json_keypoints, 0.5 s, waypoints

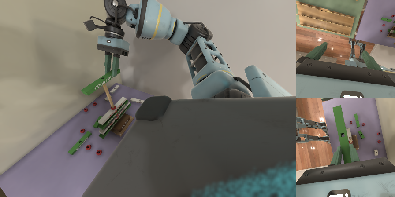R 451 -323 345, 0 47 -88, 100 0 0, 24. L 372 344 548, 0 0 -100, 0 -100 0, 110. Base. Head -63 45. Camera 152 -72 552, 32 -63 -71, -89 -46 0
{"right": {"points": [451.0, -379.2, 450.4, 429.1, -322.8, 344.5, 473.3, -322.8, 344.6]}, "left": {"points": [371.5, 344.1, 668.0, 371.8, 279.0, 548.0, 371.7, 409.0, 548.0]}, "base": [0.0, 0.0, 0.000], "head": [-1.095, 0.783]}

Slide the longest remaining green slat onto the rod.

{"right": {"points": [462.6, -384.1, 450.1, 446.7, -327.6, 344.2, 478.8, -327.6, 344.3]}}
